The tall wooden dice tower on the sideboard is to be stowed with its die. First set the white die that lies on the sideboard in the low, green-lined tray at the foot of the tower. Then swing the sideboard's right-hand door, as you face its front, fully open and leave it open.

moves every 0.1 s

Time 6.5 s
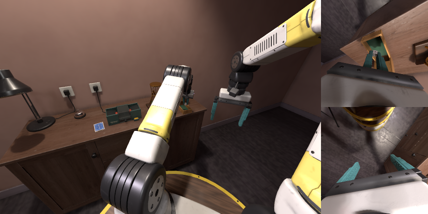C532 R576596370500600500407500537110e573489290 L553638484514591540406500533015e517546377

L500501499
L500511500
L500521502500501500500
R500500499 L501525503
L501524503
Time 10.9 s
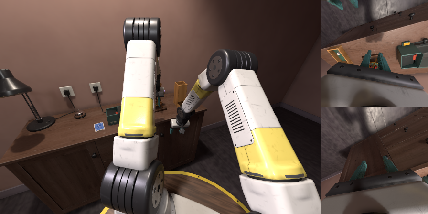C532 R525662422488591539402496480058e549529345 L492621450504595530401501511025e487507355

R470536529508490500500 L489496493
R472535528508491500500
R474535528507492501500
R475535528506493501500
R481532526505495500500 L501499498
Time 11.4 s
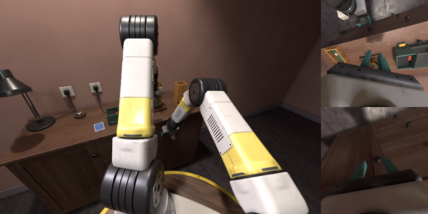C532 R509682438481586547407499464058e541553356 L489621448504596529400501510025e486506354

R485528522504497500500
R490523518
R494518514
R498509508
R500502502501499500500
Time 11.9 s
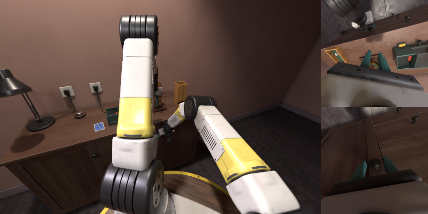C532 R504694447480585549408500462058e539570359 L489621448503596529400501510025e486506354

R500498499
hold
hold
hold
R501499498
R501498498 L501498499
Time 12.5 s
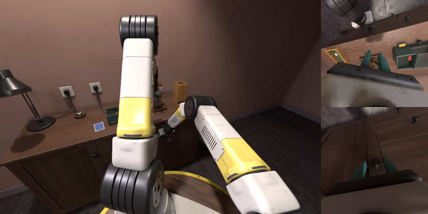C532 R504694447479585549408500461058e539570359 L489621448503596529400501510025e486506354

R500498498
hold
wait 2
R501499499500500500466
hold
hold
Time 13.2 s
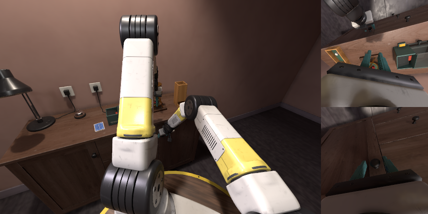C532 R504694447479585549408500461058e539570359 L489620448503596529400501510025e486506354

hold
hold
hold
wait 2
R504499495500499500500
R507499488500497500500
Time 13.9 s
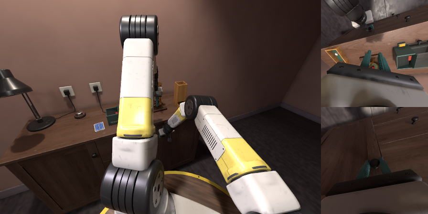C532 R504694446479585549408500460034e540569359 L489620448503596529400501510025e486506354

R512499479500495500500
R518499469500492500500
R525499461500489499500
R530499458499487499500
R533499458499487499500
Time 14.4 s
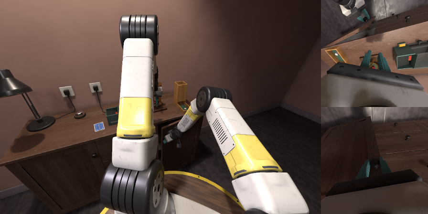C532 R514694430470585544417500444034e553560359 L489620448503596529400501510025e486506354

R535499460500487499500
R536499462500487499500e547493494
R538499464500487500500e553497491
R537499468500488500500e559502487
R535499472500489500500e567510482
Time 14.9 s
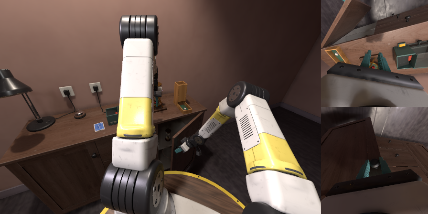C532 R533694409460585534435499424034e583557354 L489620448503596529400501510025e485506354

R531500474500490500500e579522473
R528500479501492500500e585537463
R524500483501493500500e575543460
R522499486500494500500e556538463
R520499487500495501500e539530469
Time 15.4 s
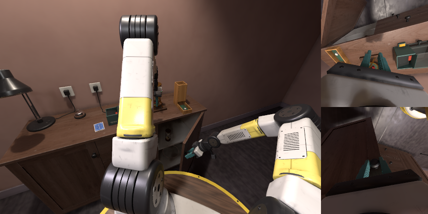C532 R549694399455585527448500414034e622573335 L489620448503596529400501510025e485506354

R514499491500496501500
hold
R500499498
hold
R500499498500500500524
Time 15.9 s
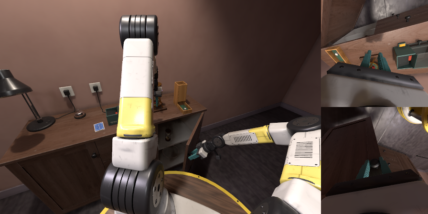C532 R553694397454585525452500412034e628578330 L489620448503596529400501510025e485506354

hold
hold
hold
hold
R505493497500502500500
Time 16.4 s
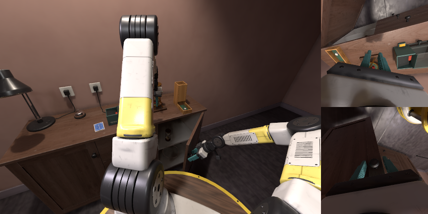C532 R552694397454585525452500412058e628577330 L489620448503596529400501510025e485506354

R514482492500503500500
R517471491499507499500
R513463493497512499500
R506461496496515499500
R501463499496517498500
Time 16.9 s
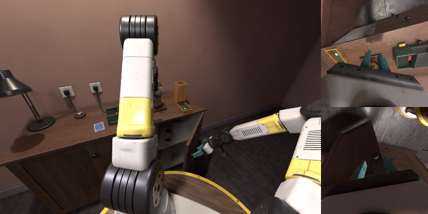C532 R559678394460586530437498422058e625554327 L489620448503596529400501510025e485506354

R498464501496518498500
R497464502496518498500
R497466503496518499500
R496467504496518499500
R493473508496517498500
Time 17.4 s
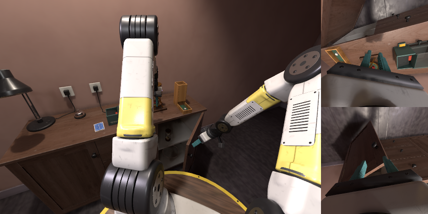C532 R558658396474590536414495449058e598523329 L489620448503596529400501510025e485506354

R488480516496517498500e471487504
R484488525496518498500e472498512
R480495532496518498500e469506520
R476498536496517498500e467512524
R475499537496517498500
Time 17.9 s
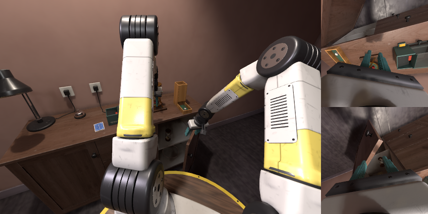C532 R549652411489593534402495481058e580521336 L489620448503596529400501510025e485506354

R476500537497518498500
R477502536497518498500
R482510529497518499500
R488521520497518499500
R497529509497516498500
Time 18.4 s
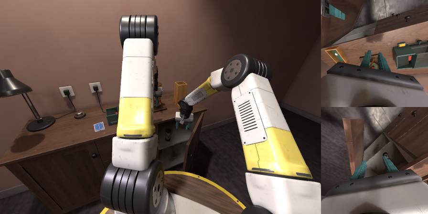C532 R538658428502596528401497517058e563534348 L489620448503596529400501510025e486506354

R506534499498514498500
R514529492499510499500
R519516488499506500500
R522506486500503500500e510498498
R522501485502502499500e509492496 L501499499
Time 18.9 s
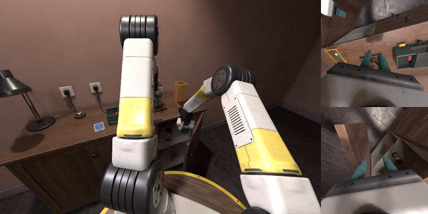C532 R545670425508597524406500533058e560539351 L489620448503596529400501510025e486506354

R524500482502502499500e506489494
R528500479502503500500
R534500478502503499500
R539500477502503499500
R543500477502504499500
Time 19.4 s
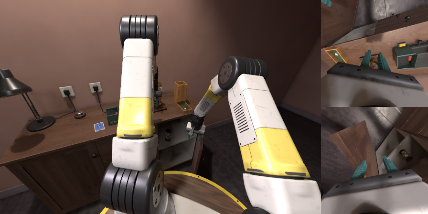C532 R562670415511595528407500537058e562531347 L489621448503596529400501510025e486506354

R546500479503505499500
R547499484503504499500
R547499486502504499500
R549499489502504498500
R549499492502503498500
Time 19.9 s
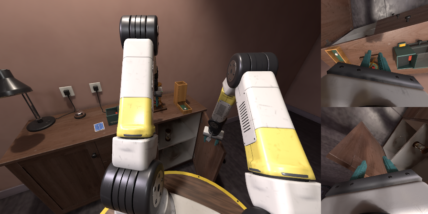C532 R588670407515594531410500544058e566528345 L489621448503596529400501510025e485506354

R549499495502503499500
R550499498502503499500
R550499501502503499500
R548499504502503499500
R547499507502503498500
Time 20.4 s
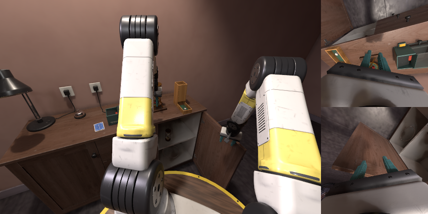C532 R615670407519592534413500549058e585531342 L489620448503596529400501510025e485506354

R544499509502502499500e546514489
R540499510502501499500e548517486
R537499511501502499500e542519487
R532499513e534520490
R529499513501501500500e528520492
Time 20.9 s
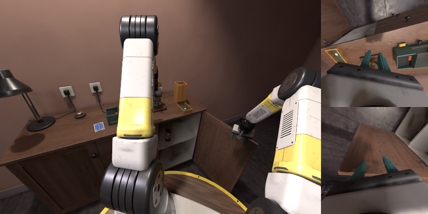C532 R637670413521591534415500552058e608540335 L489620448503596529400501510025e485506354

R525499512e523520493
R522499511502500499500e519519495
R519499510e515518497
R516498509
R512499508
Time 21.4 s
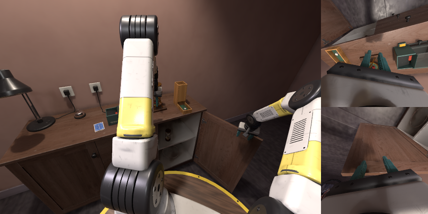C532 R649670420522591536415500552058e617548332 L489620448503596529400501510025e485506354

R510499507
R506499505
R506499505501500499500
hold
hold
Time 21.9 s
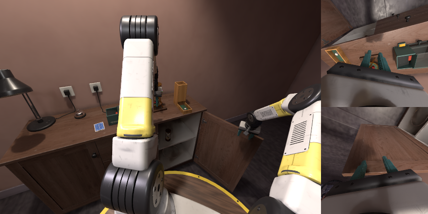C532 R651670421522591534416500554057e619551332 L489620449503596529400501510025e486506355

R504498503 L500499499
R495494495
R485487486
R475477478
R473468476
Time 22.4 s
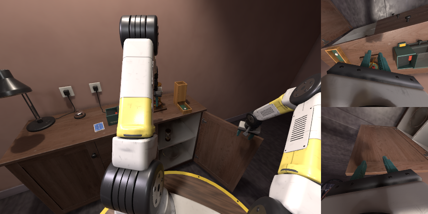C532 R645664416523590536415500553058e613540330 L489620448503596529400501510025e485506354

R476465479
R482467484
R486472487
R489478490
R494488494
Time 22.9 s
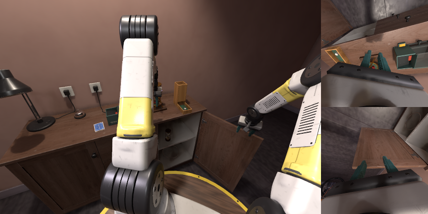C532 R636648408523590536415500553058e606523323 L489620448503596529400501510025e485506354

R498496497
hold
hold
hold
hold
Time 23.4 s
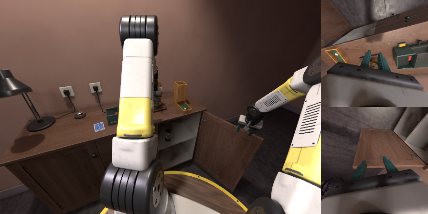C532 R635647407523591536415500553058e605522323 L489620448503596529400501510025e485506354

hold
hold
hold
hold
hold
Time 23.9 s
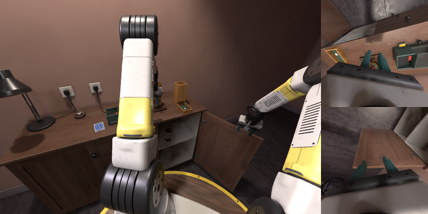C532 R635647407523591536415500553058e606522323 L489620448503596529400501510025e485506354

done
